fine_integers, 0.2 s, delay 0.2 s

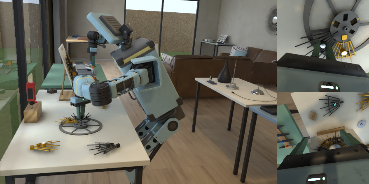R 321 -392 256, 0 0 -100, 0 100 0, 110. L 417 168 34, -1 -1 -100, 78 63 -1, 18. Base. Camera 417 1639 598, -22 -94 -27, -98 21 5
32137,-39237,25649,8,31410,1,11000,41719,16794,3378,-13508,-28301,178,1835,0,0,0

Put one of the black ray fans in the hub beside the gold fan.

32149,-39237,25640,7,31412,2,11000,41719,16796,3278,-13508,-28295,193,4771,0,2,-1
